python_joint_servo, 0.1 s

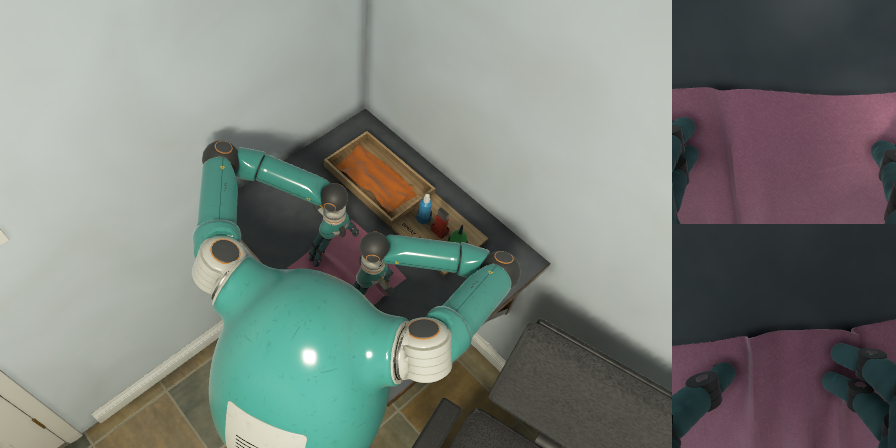R joints 85 38 -77 126 -110 90 133, 304 -30 17, -1 1 -100, -88 47 2, 69, tips 0 -46 145, 12 43 147, -12 37 146. L joints 92 55 -85 117 -101 76 56, 400 120 15, -1 1 -100, 89 -46 -1, 126, tips 0 76 145, 12 -74 146, -12 -74 146. Torso joints 434. Base. Camera -445 -296 1550, 50 24 -83, 41 -91 -2
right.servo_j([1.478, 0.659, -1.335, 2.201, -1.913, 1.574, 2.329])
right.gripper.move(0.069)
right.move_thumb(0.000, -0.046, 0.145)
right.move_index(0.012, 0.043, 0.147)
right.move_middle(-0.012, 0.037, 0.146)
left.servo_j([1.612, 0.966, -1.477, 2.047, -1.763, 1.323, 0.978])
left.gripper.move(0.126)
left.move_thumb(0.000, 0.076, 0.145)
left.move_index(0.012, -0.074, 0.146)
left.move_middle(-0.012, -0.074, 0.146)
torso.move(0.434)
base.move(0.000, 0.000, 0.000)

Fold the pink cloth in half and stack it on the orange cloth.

right.servo_j([1.474, 0.653, -1.338, 2.204, -1.913, 1.571, 2.334])
right.gripper.move(0.044)
right.move_thumb(0.000, -0.034, 0.145)
right.move_index(0.012, 0.039, 0.147)
right.move_middle(-0.012, 0.032, 0.146)
left.servo_j([1.612, 0.960, -1.479, 2.034, -1.754, 1.327, 0.971])
left.move_thumb(0.000, 0.077, 0.144)
left.move_index(0.012, -0.074, 0.147)
